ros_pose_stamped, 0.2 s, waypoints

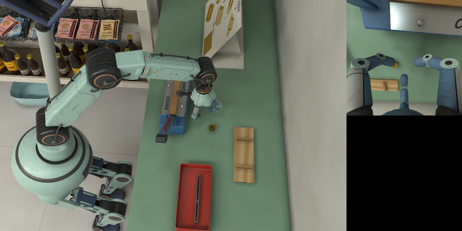R 519 145 75, 0 -1 -100, 48 88 -1, 42, tips 0 -29 132, 24 15 132, -25 14 132. Base. Camera 512 -677 1334, -7 53 -84, 100 8 -4
pose: {position: {x: 0.5193, y: 0.1453, z: 0.0752}, orientation: {x: 0.245, y: 0.969, z: -0.007, w: 0.000}}
gripper: {position: 0.0418}
thumb: {thumb_x: 0.0000, thumb_y: -0.0293, thumb_z: 0.1325}
index: {index_x: 0.0243, index_y: 0.0149, index_z: 0.1323}
middle: {middle_x: -0.0250, middle_y: 0.0144, middle_z: 0.1323}
base: {forward: 0.0000, left: 0.0000, turn_left: 0.000}

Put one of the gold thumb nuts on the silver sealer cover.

pose: {position: {x: 0.5456, y: 0.1233, z: 0.0492}, orientation: {x: 0.078, y: 0.997, z: -0.007, w: 0.001}}
gripper: {position: 0.0420}
thumb: {thumb_x: 0.0000, thumb_y: -0.0301, thumb_z: 0.1331}
index: {index_x: 0.0246, index_y: 0.0150, index_z: 0.1324}
middle: {middle_x: -0.0247, middle_y: 0.0144, middle_z: 0.1317}
base: {forward: -0.0002, left: 0.0004, turn_left: 0.000}
